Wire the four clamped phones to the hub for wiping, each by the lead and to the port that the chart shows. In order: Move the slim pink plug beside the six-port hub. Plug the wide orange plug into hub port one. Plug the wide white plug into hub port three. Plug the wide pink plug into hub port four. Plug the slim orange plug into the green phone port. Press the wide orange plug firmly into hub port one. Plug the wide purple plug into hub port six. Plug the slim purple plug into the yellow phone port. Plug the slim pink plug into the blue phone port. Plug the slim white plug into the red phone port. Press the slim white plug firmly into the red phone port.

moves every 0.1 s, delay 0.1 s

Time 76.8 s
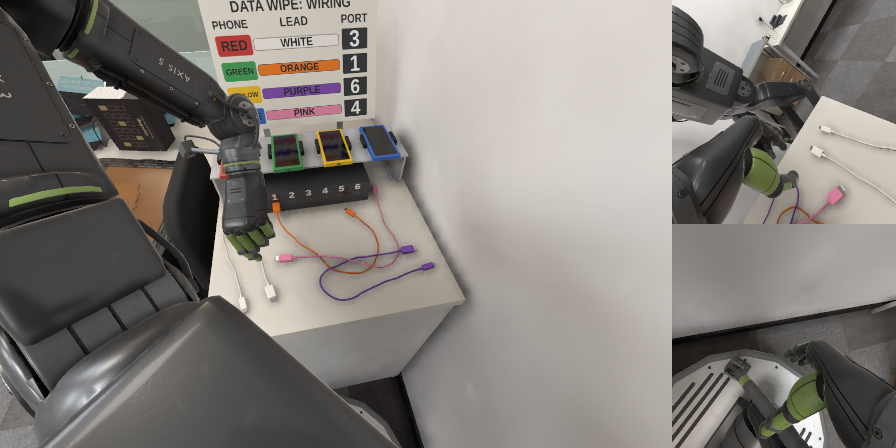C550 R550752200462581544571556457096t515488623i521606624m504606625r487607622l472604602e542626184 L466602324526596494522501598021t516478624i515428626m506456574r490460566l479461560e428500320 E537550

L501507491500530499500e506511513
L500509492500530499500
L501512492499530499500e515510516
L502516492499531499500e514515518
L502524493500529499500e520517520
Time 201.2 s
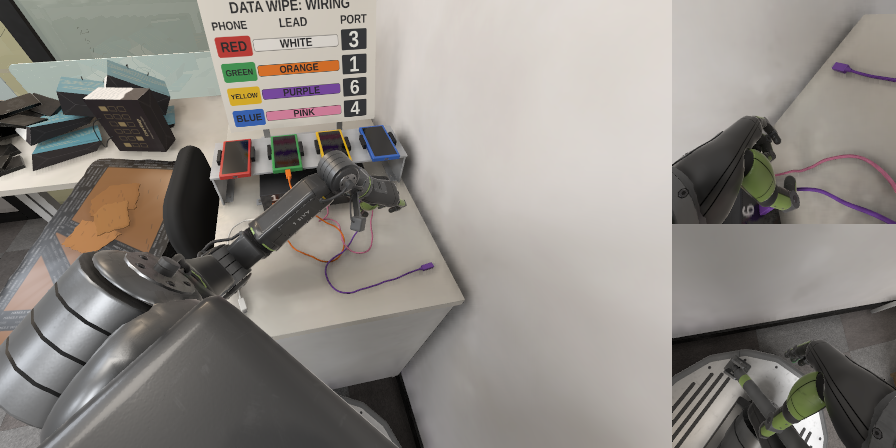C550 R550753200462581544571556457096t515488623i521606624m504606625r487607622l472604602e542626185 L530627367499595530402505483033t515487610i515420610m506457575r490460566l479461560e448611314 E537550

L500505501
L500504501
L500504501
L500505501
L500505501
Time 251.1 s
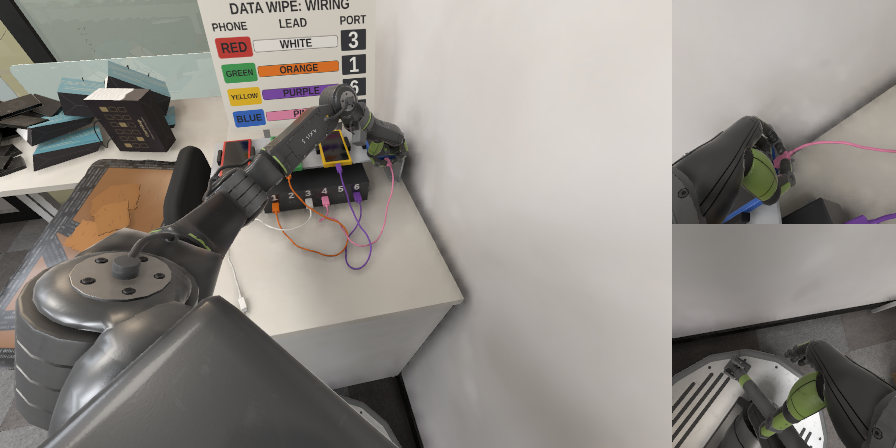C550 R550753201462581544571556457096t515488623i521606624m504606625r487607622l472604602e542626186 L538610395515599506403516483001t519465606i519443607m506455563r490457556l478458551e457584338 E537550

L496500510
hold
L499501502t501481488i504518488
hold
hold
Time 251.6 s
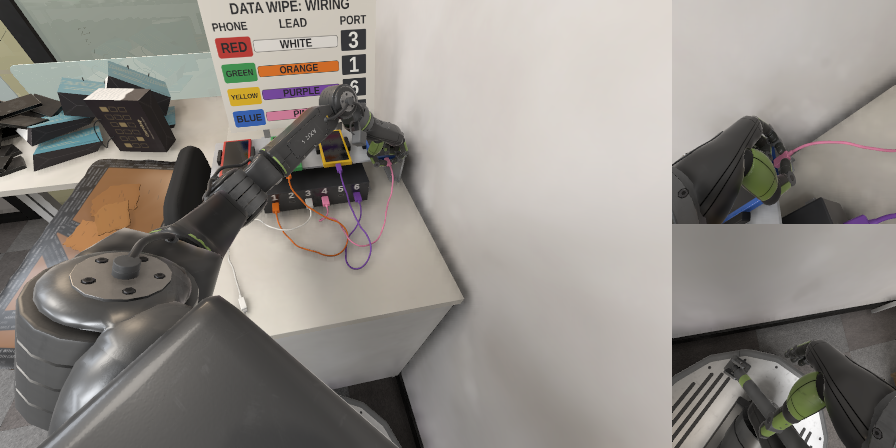C550 R550753200462581544571556457096t515488623i521606624m504606625r487607622l472604602e542626185 L538610395515599507403516483001t519464606i518443608m506455563r490457556l478458551e457585338 E537550

hold
L498500503
hold
L498500502
L498500501
hold
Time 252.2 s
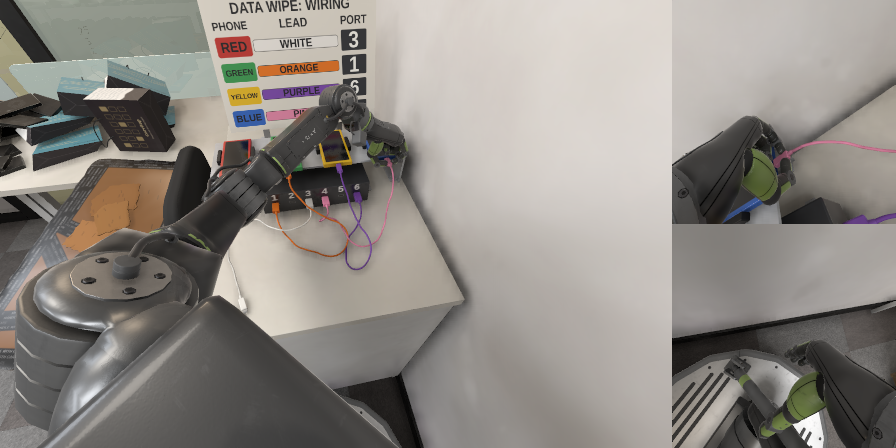C550 R550753200462581544571556457096t515488623i521606624m504606625r487607622l472604602e542626185 L538610395515599507403516483000t519464605i518442608m506455563r490457556l478458551e456585337 E537550

hold
L499500500t500490495i502511494
Lt500499500i500502500
Lt500502500i500498500
Lt500504500i499496500
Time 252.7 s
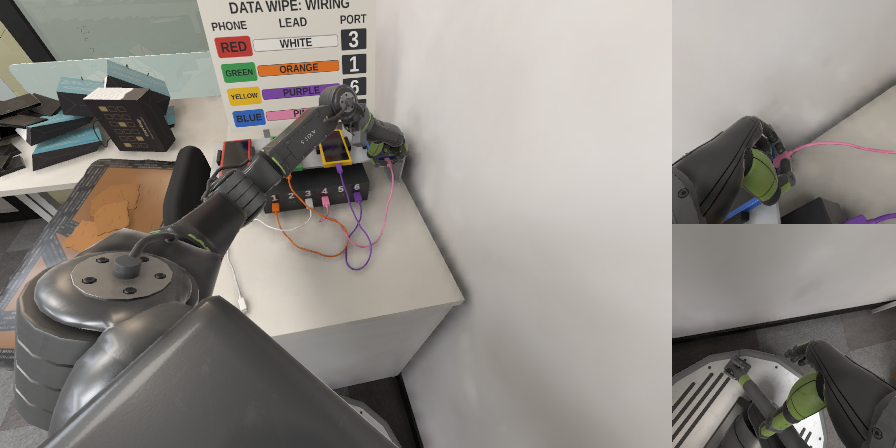C550 R550753200462581544571556457096t515488623i521606624m504606625r487607622l472604602e542626185 L538610394515599507403516483002t519465606i518441609m506455563r490457556l478458551e456585337 E537550

Lt499509500i499490499m500501502r500501502l500501501
Lt498516500i498484499m500501506r500502503l500502504
Lt498511501i499487499m500502507r500503505l501503504
L500498498i499494500m500501507r500501506l501501505
Lm500500506r500500504
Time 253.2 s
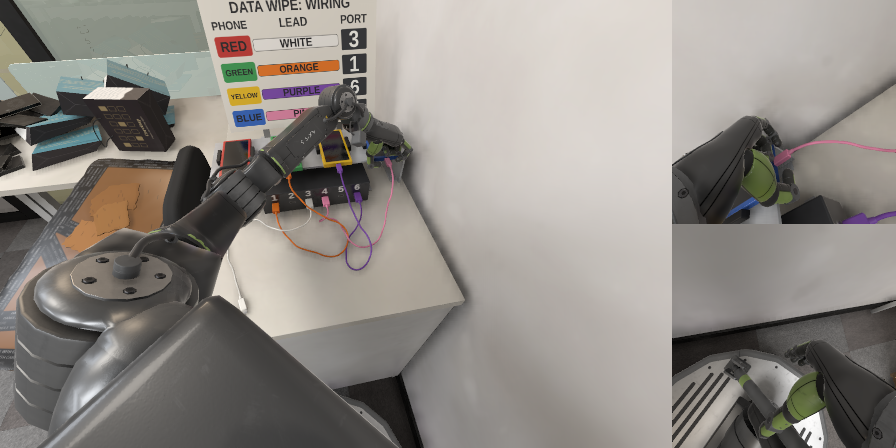C550 R550753200462582544571556457096t515488623i521606624m504606625r487607622l472604602e542626184 L538610394515599507403516483023t517479606i516426607m506457569r490460560l478461555e456585337 E537550

Li500501500r500499504l500500503
Lr500500502
Lm500500501r500500502l500500502
L499493496
L497482491r500501501
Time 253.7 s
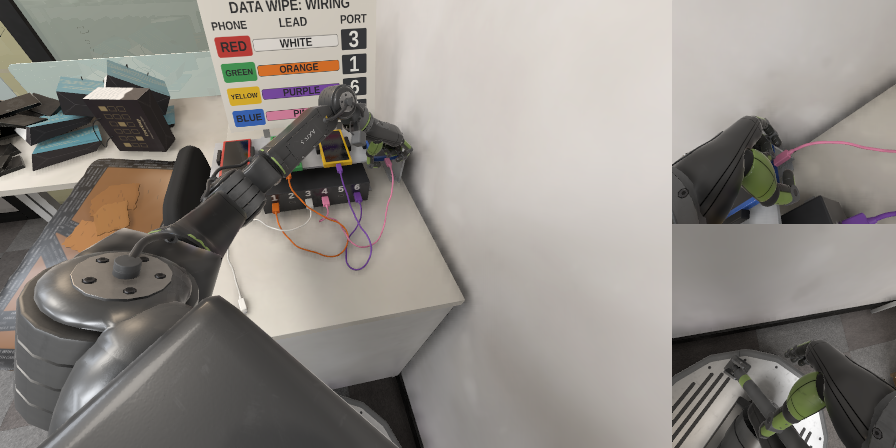C550 R550753200462582544571556457096t515488623i521606624m504606625r487607622l472604602e542626184 L537609394515599506403516483023t517480607i516426608m506456574r490459565l478461559e455585337 E537550

L490472481500503500500r500501501
L480468470500507500500
L472471464500515501500
L468478462500524502500
L467484463499530502500
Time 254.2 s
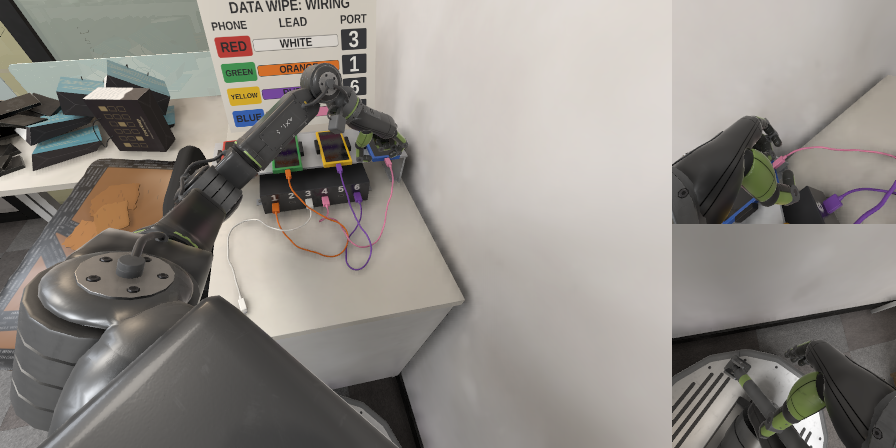C550 R550753200462581544571556457096t515488623i521606624m504606625r487607622l472604602e542626185 L526595379515599504401515504023t517480607i516426608m506457574r490460566l478461559e443582336 E537550

L468489465499532502500
L469493467500532503500
L469495468500533503500
L470496468500533502500
L470498469500532502500e485486500
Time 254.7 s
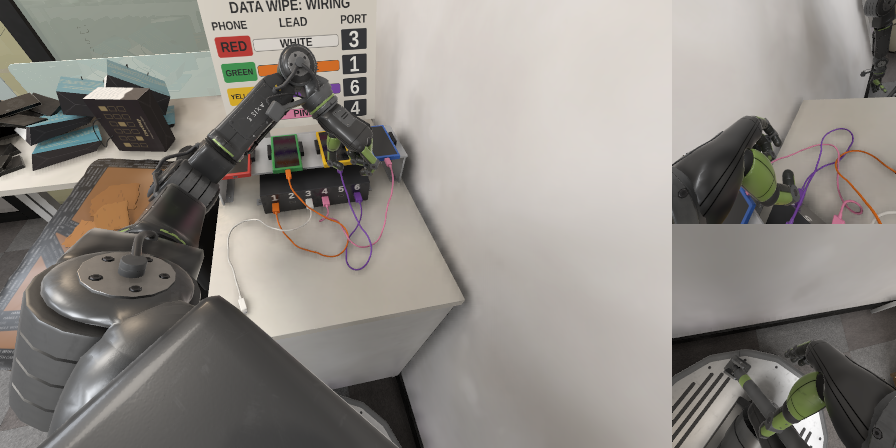C550 R550753200462582544571556457096t515488623i521606624m504606625r487607622l472604602e542626185 L510592363512599497416511554023t517480607i516426608m506457574r490460566l478461559e437579336 E537550

L470500469500532503500e479478500
L470501469500532502500e480476500
L471503470500532502500e482478499
L471504470500532502500e483478498
L472505470501532501500e484482496
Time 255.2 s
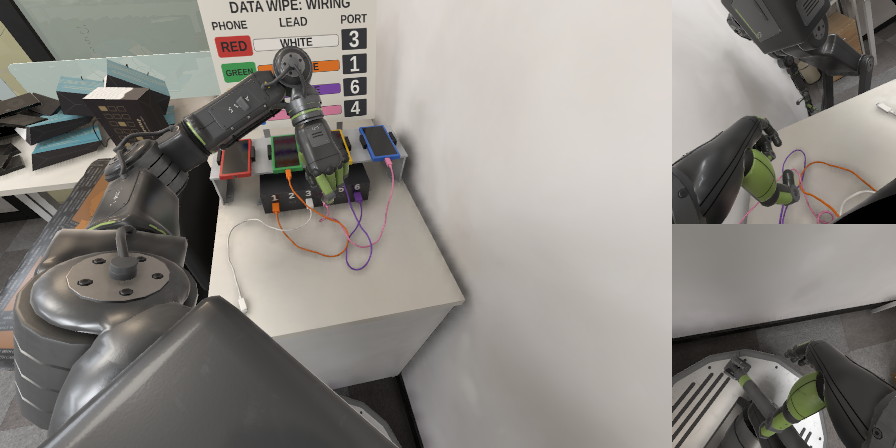C550 R550752200462581544571556457096t515488623i521606624m504606625r487607622l472604602e542626184 L492593345504600494466507594023t517480607i516426608m506457574r490460566l478461559e425566335 E537550

L472507471501532501500e485485495
L472509472501532501500e486489494
L471510471501532501500e486490493
L472512471501532501500e487492493
L472514472501532500500e487493492
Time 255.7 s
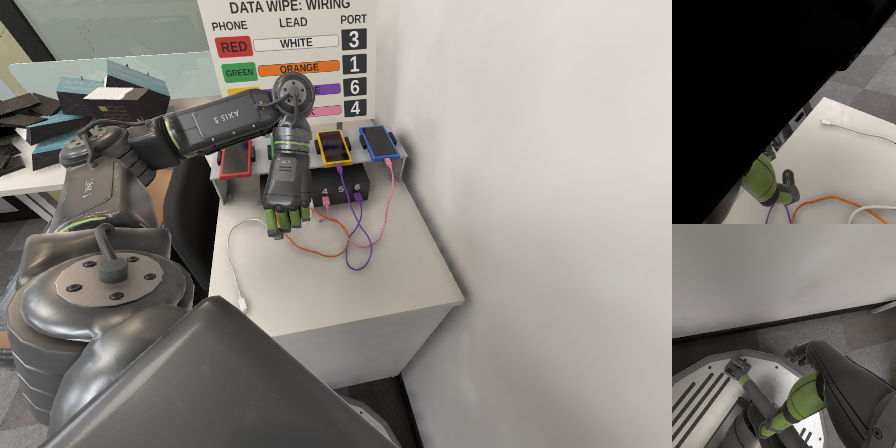C550 R550753200462581544571556457096t515488623i521606624m504606625r487607622l472604602e542626185 L477598332501600496519503598023t517480607i516426608m506457574r490460566l478461559e418561332 E537550

L472516473501531500500e486493491
L473518473501531500500e485494490
L474522473501531500500e486497490
L474527475501531500500e488498490
L476534477501529500500
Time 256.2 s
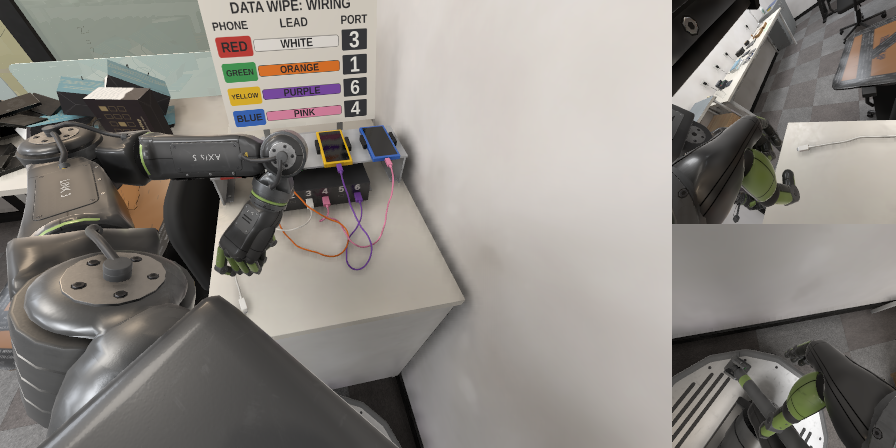C550 R550753200462582544571556457096t515488623i521606624m504606625r487607622l472604602e542626185 L461611316500600500575500567023t517480607i516426608m506457574r490460566l478461559e409557326 E537550

L479542479501524499500
L485542485500516499500
L492535492500507500500
L498522497
L501509499
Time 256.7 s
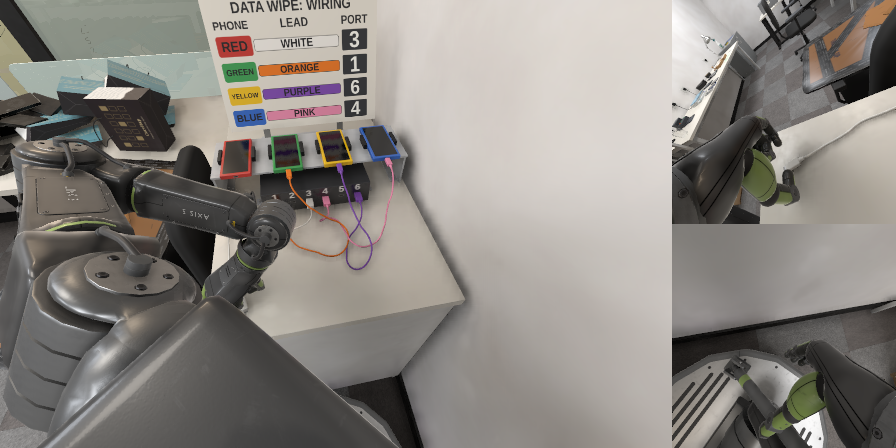C550 R550753200462582544571556457096t515488623i521606624m504606625r487607622l472604602e542626185 L453630310501600501589499545023t517480607i516426608m506457574r490460566l478461559e407560323 E537550

hold
hold
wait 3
L502499501
L503499501
hold
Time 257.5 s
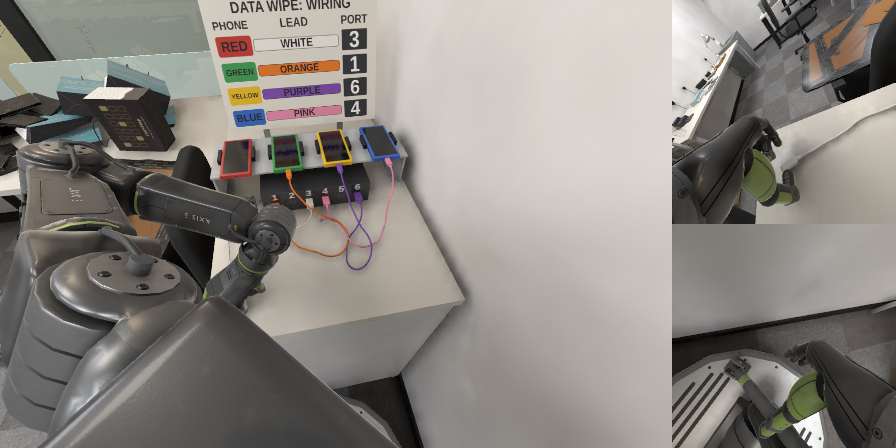C550 R550753200462582544571556457096t515488623i521606624m504606625r487607622l472604602e542626185 L453631310501600501589499546023t517480607i516426608m506457574r490460566l478461559e408561324 E537550

hold
hold
L501504502t500495500i500505500
L502508503499501500500
L502510502
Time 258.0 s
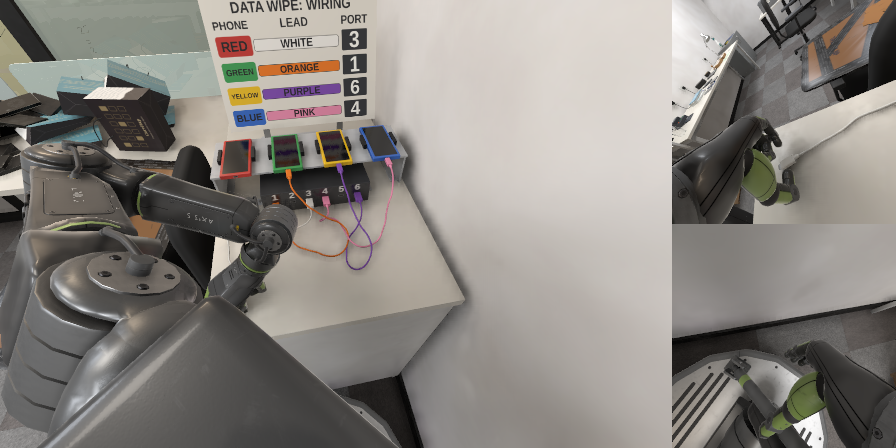C550 R550753200462581544571556457096t515488623i521606624m504606625r487607622l472604602e542626185 L454633310501600500589499545018t517477607i517430608m506457574r490460566l478461559e408562324 E537550

L502510501t500498500i500504500
L501509501t500498500
L501506500t500503500i500501500
L501503500t500497498i501505498m500500499r500500499l501500499
Lt501491496i502510496m500500497r500500497l501500498
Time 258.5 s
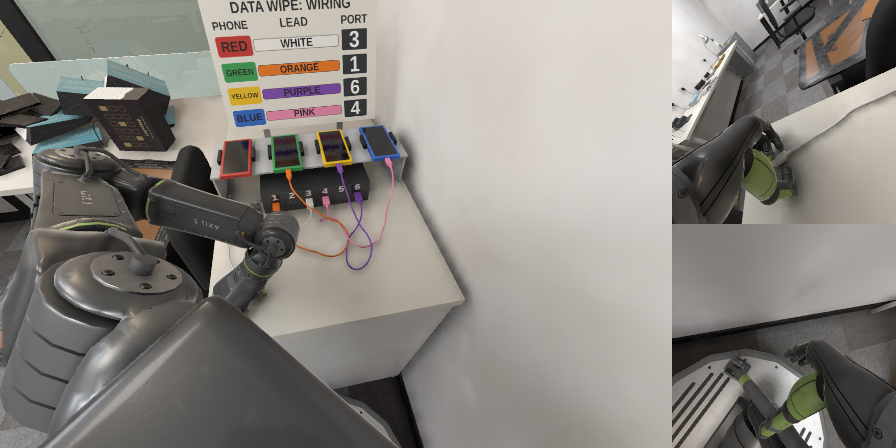C550 R550753200462581544571556457096t515488623i521606624m504606625r487607622l472604602e542626185 L454637311501600500589499545015t517475606i517433607m506457574r490460566l478461559e409564324 E537550

Lt502485495i503515494l501500497
Li502510496m500500497r500500497
Lt500505502i498492504m500500502r500500502l500500502
L501500500t499506503i497490504m500500503r500500502l500500502
L501502500t499508503i497489504
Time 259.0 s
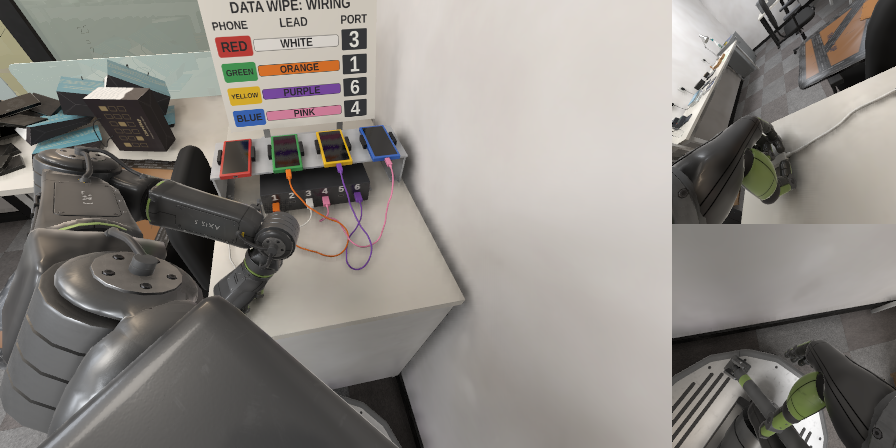C550 R550753200462581544571556457096t515488623i521606624m504606625r487607622l472604602e542626185 L454637311501600500589499545007t518470605i518438606m506457573r490460565l479461558e409564324 E537550

L501499500t500503502r500500501l500500501
Lt500502501
Li499496502
hold
Li499497502
Lt500499500
L501501499t500495500i500503502
L501502498i500504501
L501503498i500505501
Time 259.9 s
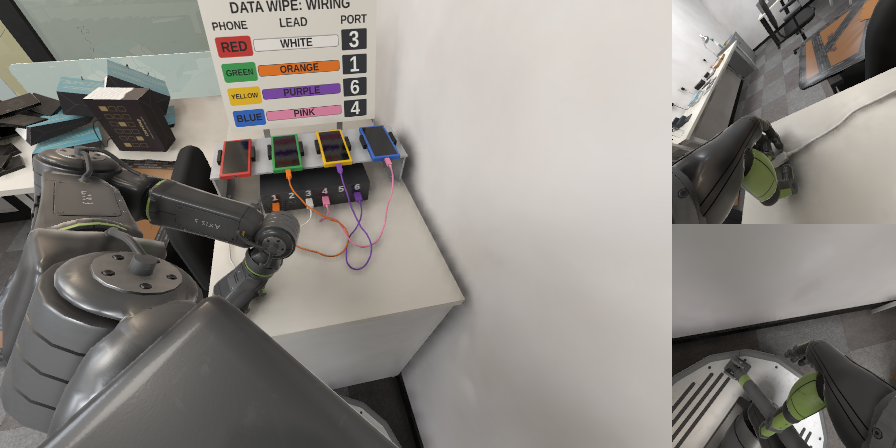C550 R550753200462581544571556457096t515488623i521606624m504606625r487607622l472604602e542626185 L454637311501600500589499545012t517472607i517433608m506457574r490460566l479461559e409564324 E537550

L502504499i500505501
Li500504501
Lt500499500i500504501
Lt500498500i500504501
Lt500497500i500504501
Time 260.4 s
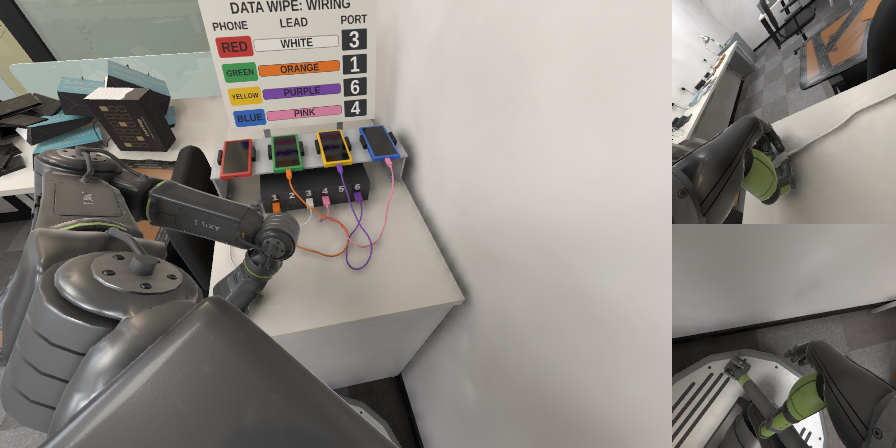C550 R550753200462581544571556457096t515488623i521606624m504606625r487607622l472604602e542626185 L454637311500600500589500545004t518467606i518440607m506457574r490460566l479461559e409564325 E537550

Lt500497500i500504501
Lt500498498i500502499
Lt501490495i502509495m500500498r500499498l500500498
Lt502484491i503515491m500500497r500500497
Lt502483490i503516491m500500497l501500497
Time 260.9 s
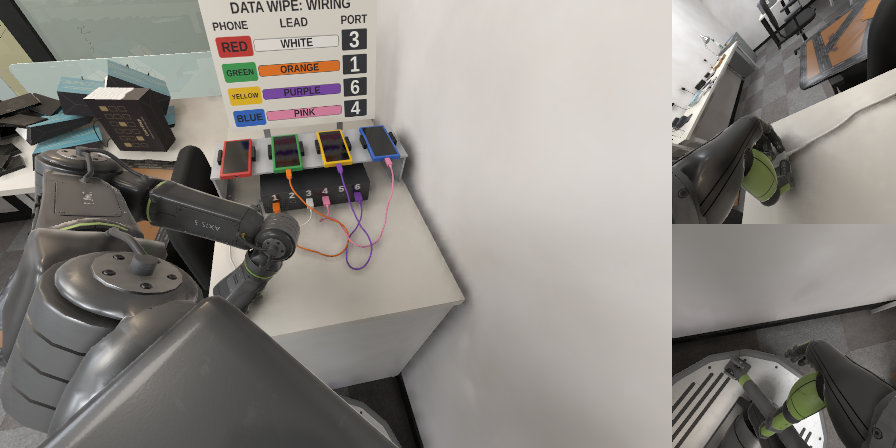C550 R550753200462581544571556457096t515488623i521606624m504606625r487607622l472604602e542626185 L454637310500600500589500545002t518466605i519441606m506456573r490460565l478461558e409564325 E537550

Lt502482490i503517491m500500497r500500497
Lm500500497r500500497l501499498
Lm500500497l501499498
Lm500500497r500500497l500500498
Lm500500497l500500498
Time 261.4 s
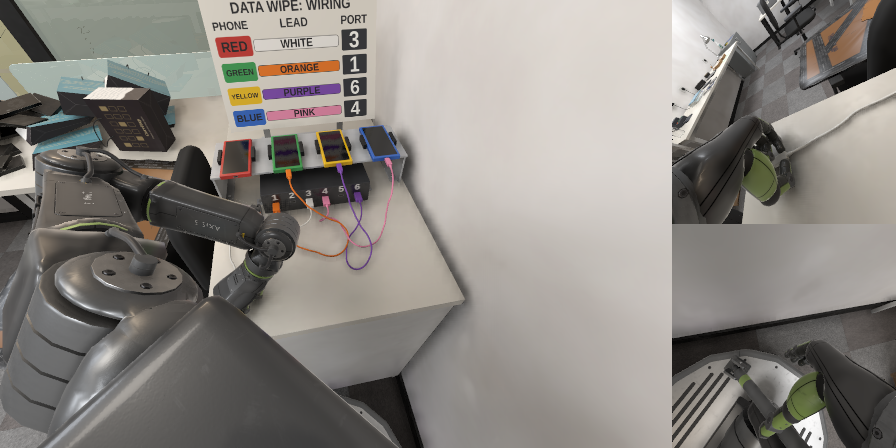C550 R550753200462581544571556457096t515488623i521606624m504606625r487607622l472604602e542626185 L454637311500600500589500545001t518465606i519441606m507456568r490460561l479460555e409564325 E537550

hold
Lm500500497r500499498l500499498
L502499501
L502493501
L502483502i503517489m500499499r500499499l500499499
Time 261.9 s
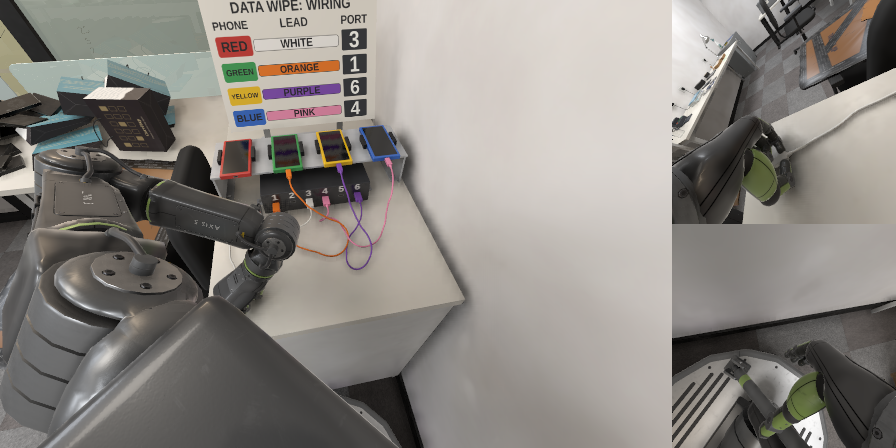C550 R550753200462581544571556457096t515488623i521606624m504606625r487607622l472604602e542626185 L454637311501600500589499545001t518465606i519441607m507456564r490459558l479459552e409564324 E537550

L501473503500499500500
L499464509500491500500
L497460515500483500500m500499499r499499499
L496466519500475500500
L496474519500470501500
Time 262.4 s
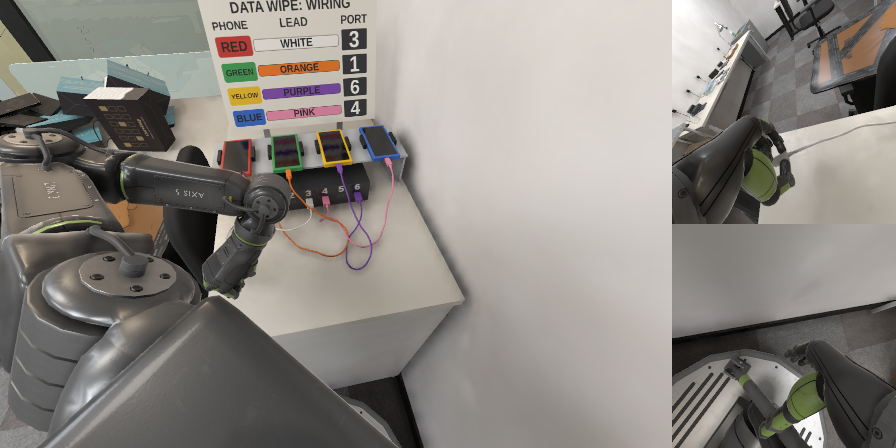C550 R550753200462581544571556457096t515488623i521606624m504606625r487607622l472604602e542626185 L453619317502600500576499564002t518465606i520442607m507455563r490458556l478458551e403553320 E537550

L497481520500468501500
L497484520501469500500
L497487520501469500500
L497489520500469500500
L497490520500469500500
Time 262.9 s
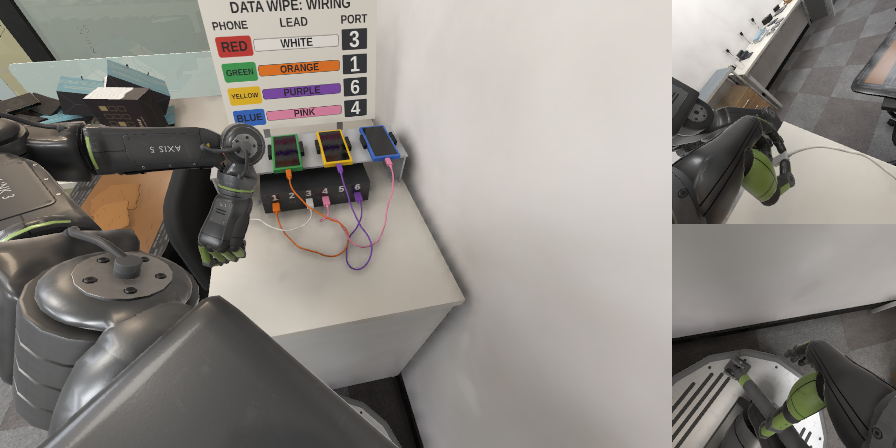C550 R550753200462581544571556457096t515488623i521606624m504606625r487607622l472604602e542626185 L450611327501600501527499596002t518465606i520442608m507455562r490458556l478458551e398547315 E537550

L497492521501469501500
L497493521501468501500
L496494520500468500500
L496494520500469500500
L497495521501469500500
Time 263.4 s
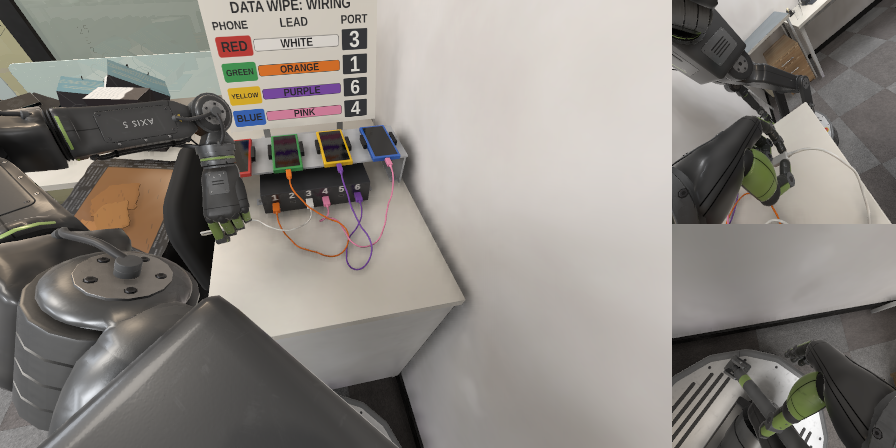C550 R550753200462581544571556457096t515488623i521606624m504606625r487607622l472604602e542626184 L448607338500600501473499596002t518465606i520442608m507455562r490458556l478458551e396543311 E537550

L497496521501469500500
L496497521500469500500e495497492
L496498522500469500500
L497498522500469500500
L496499522500469501500
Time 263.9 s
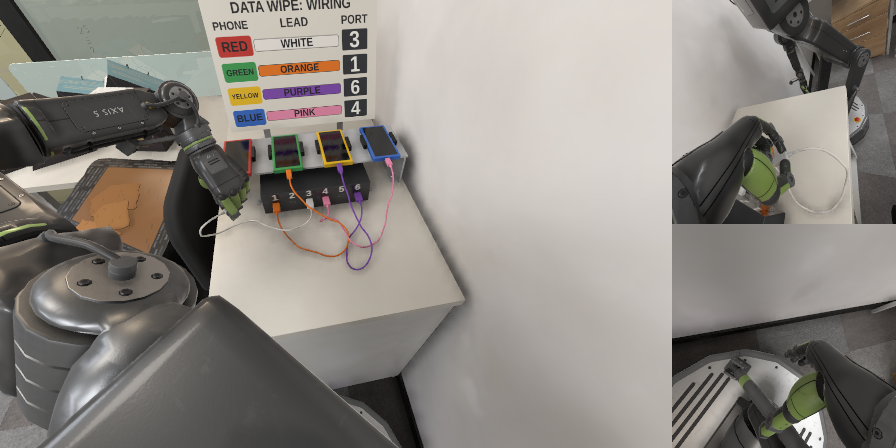C550 R551753200462582544571556457096t515488623i521606624m504606625r487607622l472604602e543626185 L445606351499600500420499560002t518465606i520442608m507455562r490458556l478458551e393540306 E537550

L496499523501469501500
L497500524501469500500
L496501524501469500500
L496502526500469500500
L496503527500470500500t503482489r500499499
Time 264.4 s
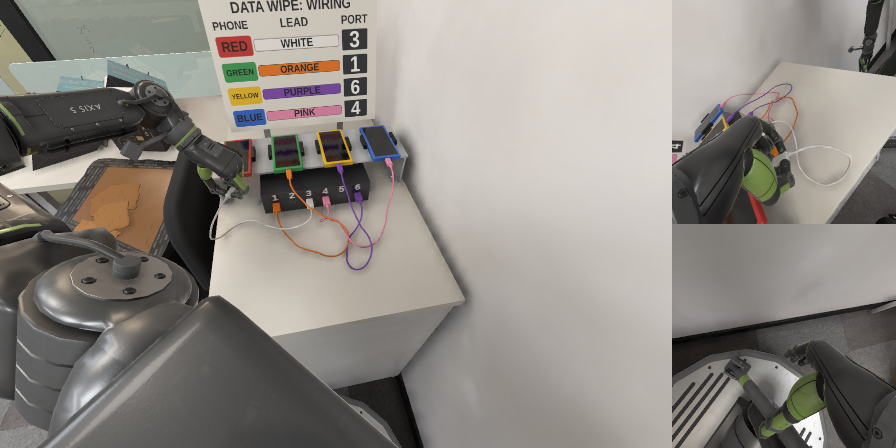C550 R551753200462581544571556457096t515488623i521606624m504606625r487607622l472604602e543626185 L442607364499600499400499505002t518465606i520442608m507455562r490458556l478458551e392537303 E537550

L496504525501478500500
L497504520501487500500
L499502512
L501500504500499500500
hold
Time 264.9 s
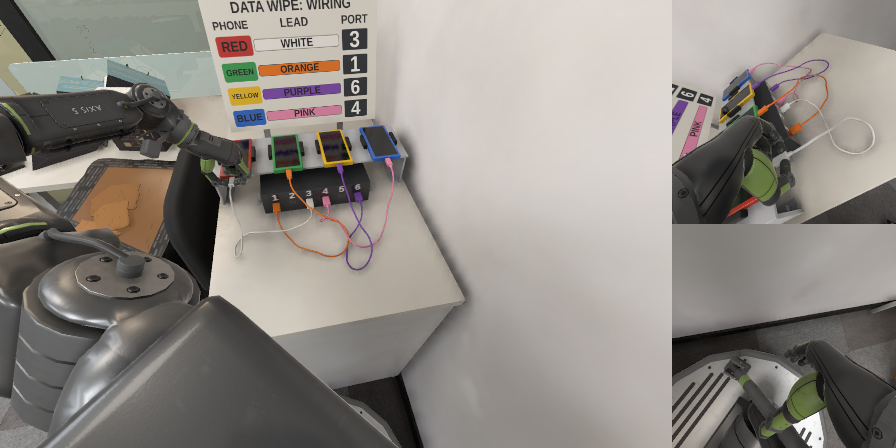C550 R551753200462582544571556457096t515488623i521606624m504606625r487607622l472604602e543626184 L440609373499600499402499482002t518465606i520442607m507455562r490457556l478458551e393538305 E537550

hold
hold
hold
hold
L504499500501498499500
L506499500502496497500
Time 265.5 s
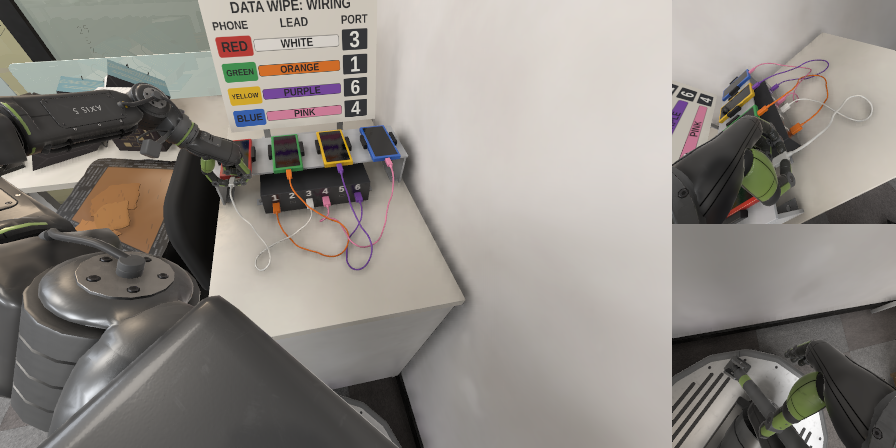C550 R551753200462582544571556457096t515488623i521606624m504606625r487607622l472604602e543626185 L441609373500600499402500481002t518465606i520442607m507455562r490457556l478458551e393537305 E537550

L506499500502496496500
L505499500
L504499500501499499500
L502499500
hold
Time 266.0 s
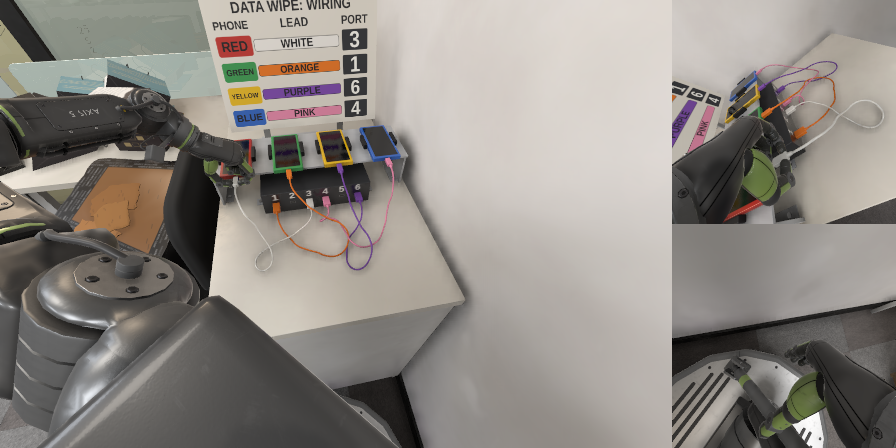C550 R551753200462582544571556457096t515488623i521606624m504606625r487607622l472604602e543626185 L443609373504600502403504477002t518465606i520442607m507455562r490457556l478458551e392537303 E537550

hold
hold
L501499500499500500500
L501499501
L501500502
L500500502
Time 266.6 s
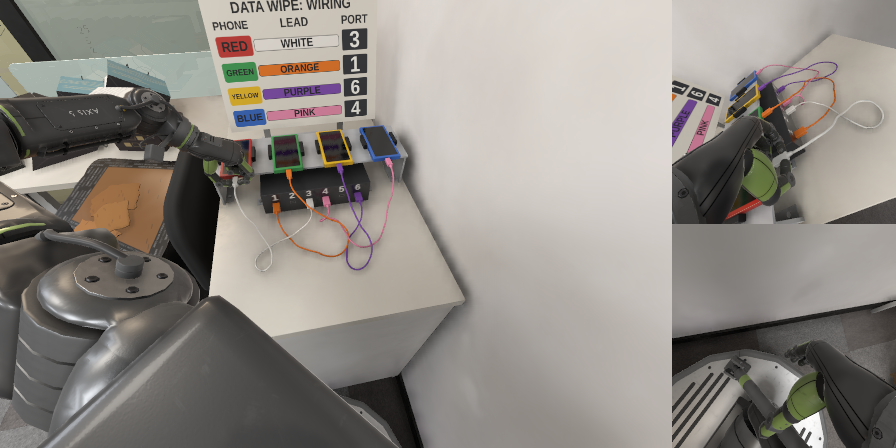C550 R551753200462581544571556457096t515488623i521606624m504606625r487607622l472604602e543626185 L442609373504600501403504477002t518465606i520442607m507455562r490457556l478458551e392537304 E537550

L500500501
L501501501
hold
L501500501
hold
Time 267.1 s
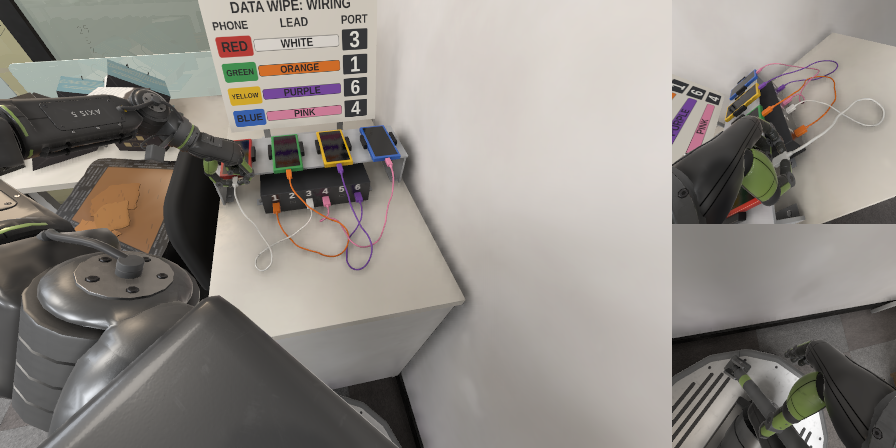C550 R551753200462581544571556457096t515488623i521606624m504606625r487607622l472604602e543626185 L442610374504600501403504477002t518465606i520442607m507455562r490457556l478458551e393537304 E537550

L501500501
L501500502t504482490i503517488
hold
L500500501
L500500501
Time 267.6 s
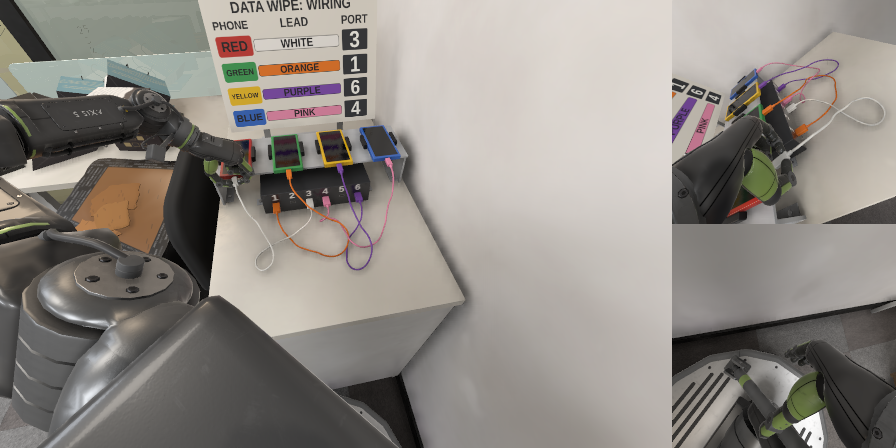C550 R551753200462581544571556457096t515488623i521606624m504606625r487607622l472604602e543626185 L442610375504600501403504477002t520466607i518442607m507455562r490457556l478458551e393538305 E537550

L501500501
L501499501
L501499501
L500500502
hold
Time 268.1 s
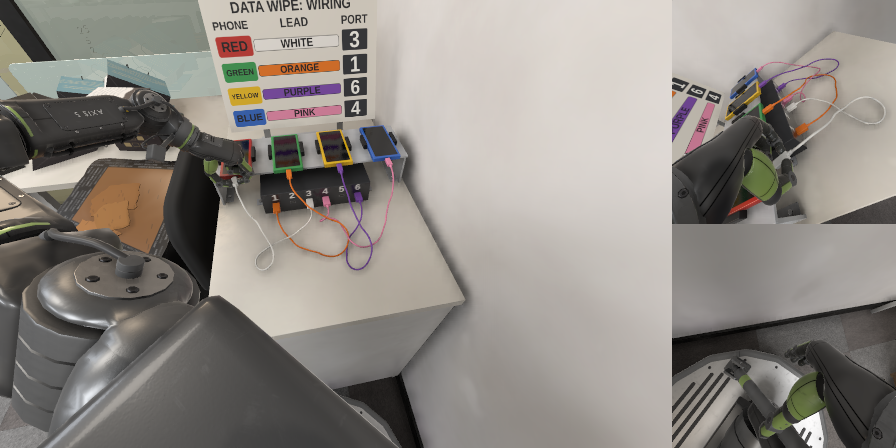C550 R551753200462581544571556457096t515488623i521606624m504606625r487607622l472604602e542626185 L442610375504600501403504477000t521464605i518442607m507455562r490457556l478458551e393538305 E537550

L501499500t500482490i504518488
hold
hold
hold
hold
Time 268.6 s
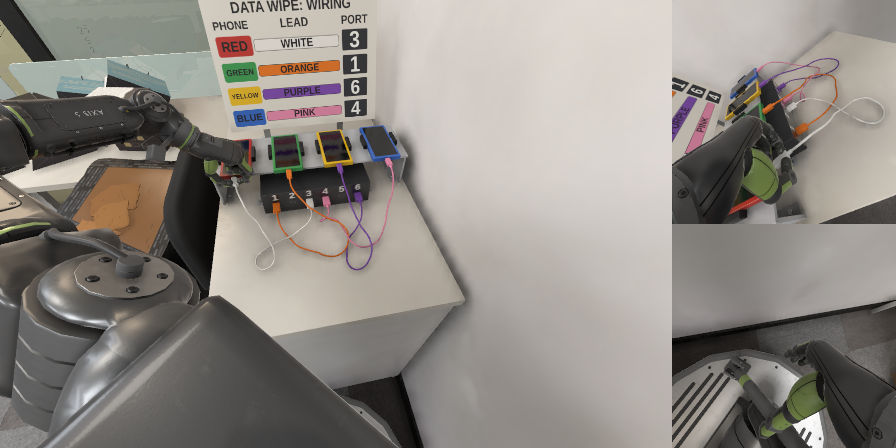C550 R551753200462582544571556457096t515488623i521606624m504606625r487607622l472604602e543626185 L442610375504600501403504477000t521464606i518442607m507455562r490457556l478458551e393538305 E537550

hold
L502499499
L502499498
L502498497
L503498497
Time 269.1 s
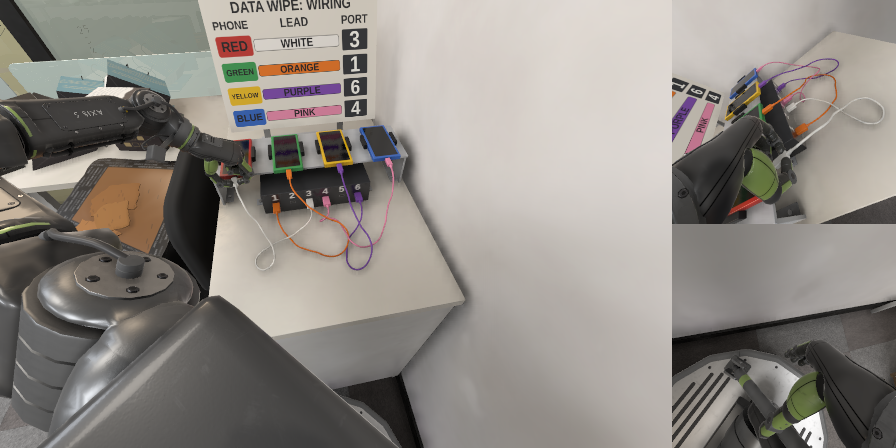C550 R551753200462582544571556457096t515488623i521606624m504606625r487607622l472604602e543626185 L442610374504600501403504477000t521464606i518442607m507455562r490457556l478458551e393538305 E537550

L503498499500501499500t499483491i504519487
L503498500
hold
hold
hold
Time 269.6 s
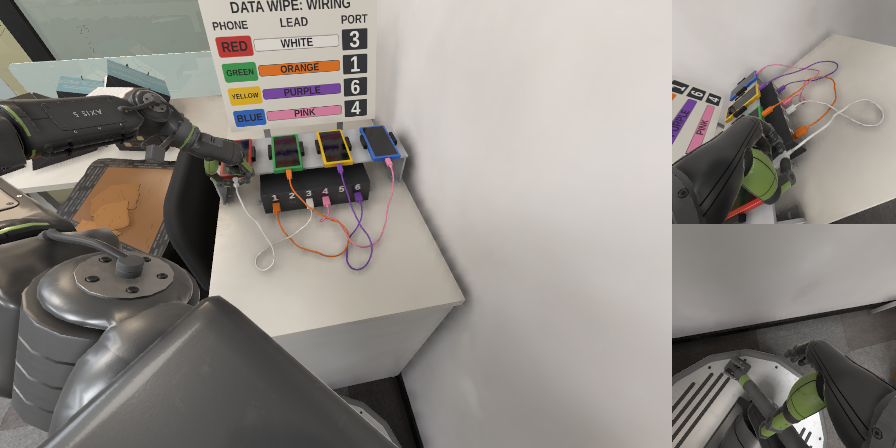C550 R551753200462582544571556457096t515488623i521606624m504606625r487607622l472604602e543626185 L442610374505600501403505478000t519464606i519442608m507455562r490457556l478458551e393538305 E537550

L501499500501501500500
L501499500502503499500
L501499500503505498500
L501499500503506498500
L501499499503506498500
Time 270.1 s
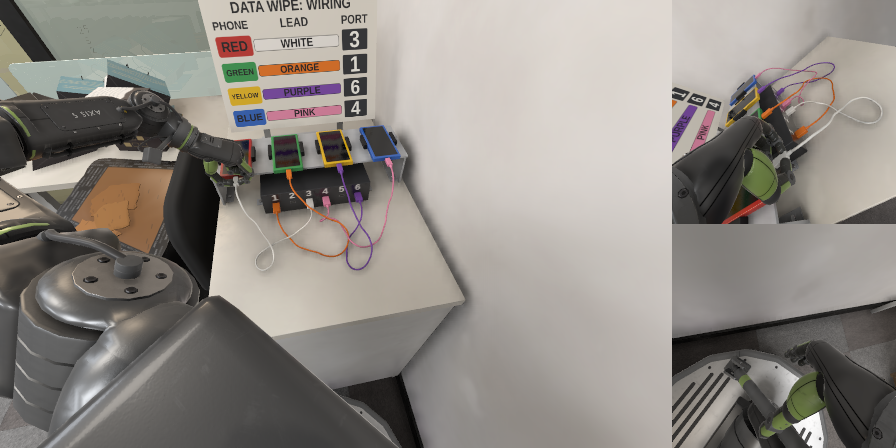C550 R551753200462582544571556457096t515488623i521606624m504606625r487607622l472604602e543626185 L442610374508600504402508485000t519464606i519442608m507455562r490457556l478458551e393538305 E537550

L501499499503506498500
L501498500503505498500
L501499500502504498500
L500500500
L500500501500501500500
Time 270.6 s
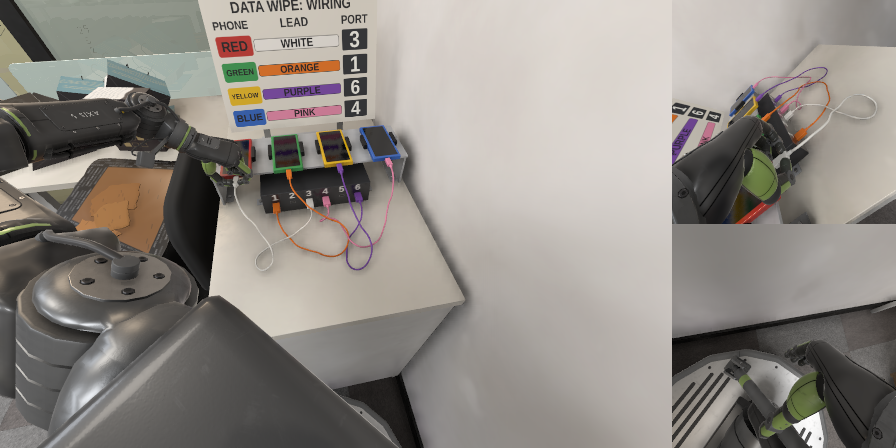C550 R551753200462581544571556457096t515488623i521606624m504606625r487607622l472604602e543626185 L442610374512599508401512493000t519464606i519442608m507455562r490457556l478458551e393539305 E537550

L501500501i504519486
L501500501
L501500501
L501500501
L500500501
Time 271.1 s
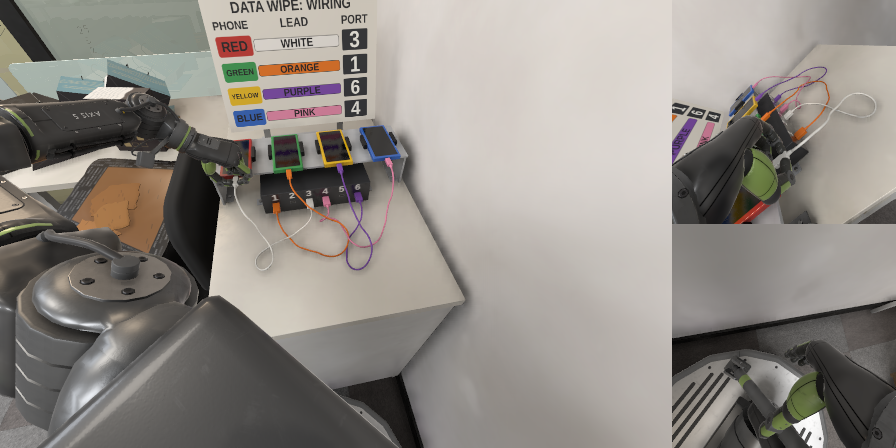C550 R551753200462581544571556457096t515488623i521606624m504606625r487607622l472604602e543626185 L442610375511599508401512493000t519464606i518442608m507455562r490457556l478458551e393540305 E537550

L500500502
L501499500
hold
hold
hold
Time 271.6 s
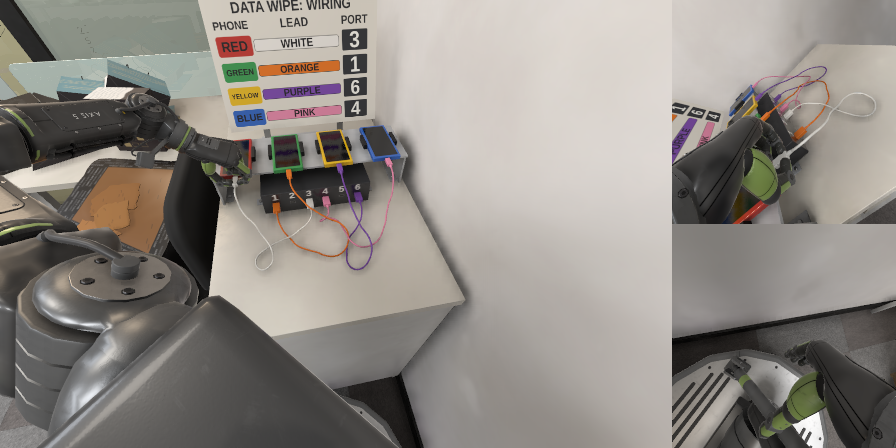C550 R551753200462582544571556457096t515488623i521606624m504606625r487607622l472604602e543626185 L442610375511599508401512493000t519464606i518442608m507455562r490457556l478458551e393540305 E537550

hold
hold
Li505520485
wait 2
L501499501
L501499502
hold
L501499503t500484492
L501499504
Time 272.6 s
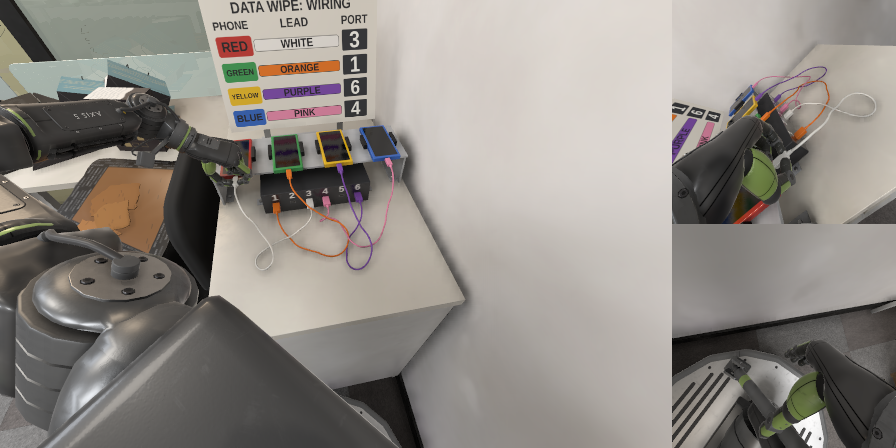C550 R551753200462581544571556457096t515488623i521606624m504606625r487607622l472604602e542626185 L442610375511599508401512494000t519464606i518442608m507455562r490457556l478458551e393540306 E537550

L500499504
L500499505
L500499505
L499499506
hold
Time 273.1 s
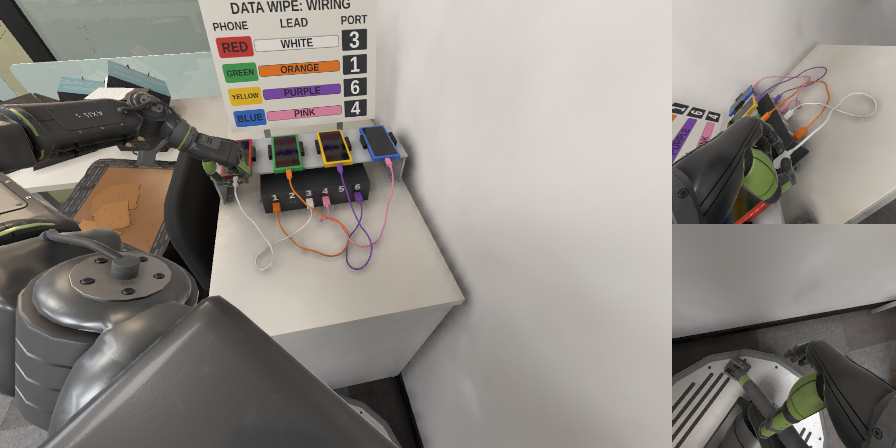C550 R550753201462581544571556457096t515488623i521606624m504606625r487607622l472604602e542626185 L442610376512599507401512494000t520464606i518442608m507455562r490457556l478458551e393540307 E537550

hold
hold
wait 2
Lt498484491i505519484
L499499506
hold
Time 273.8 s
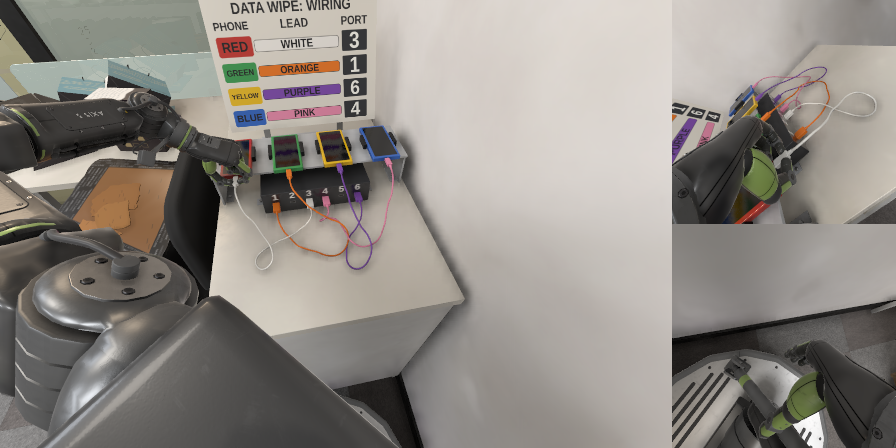C550 R550753201462581544571556457096t515488623i521606624m504606625r487607622l472604602e542626186 L442610376512599507401512494000t520464606i518443607m507455562r490457556l478458551e393541307 E537550

L499499507
L499499508
L498499509
L501500501500500500500
L501500501t500481489i504518489
hold
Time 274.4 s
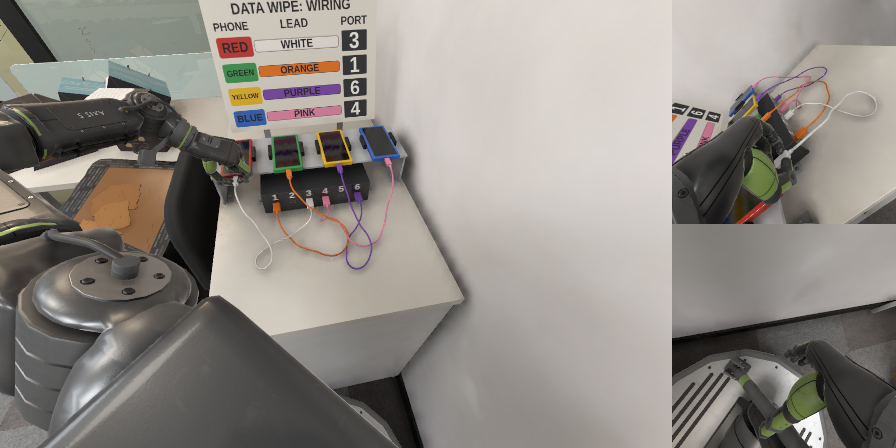C550 R550753201462581544571556457096t515488623i521606624m504606625r487607622l472604602e542626186 L442610376511599508401512494001t520464606i518443607m507455562r490457556l478458551e393540308 E537550

L500499502
hold
hold
L500498501501499500500
L500498500
